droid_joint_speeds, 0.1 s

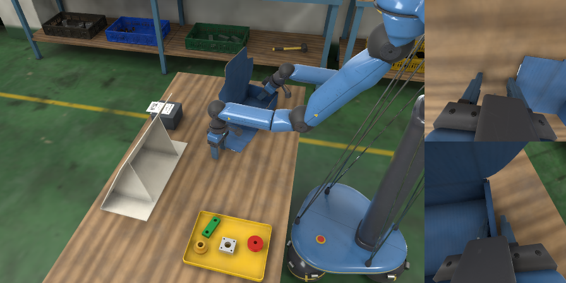R joints -16 7 87 -15 -63 15, 581 -124 26, 55 -9 -83, 3 -99 13, 25. L joints 11 25 66 0 -91 -10, 569 315 16, -1 0 -100, 2 -100 0, 55. Torso joints 721. Base. Camera 28 1171 1027, 40 -61 -69, -85 -52 -4

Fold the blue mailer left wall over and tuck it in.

[0.00, 0.00, -0.01, 0.00, 0.00, 0.00, 0.74, -0.10, -0.01, 0.05, 0.00, -0.04, 0.10, 0.41, 0.000, 0.000, 0.000, 0.00]
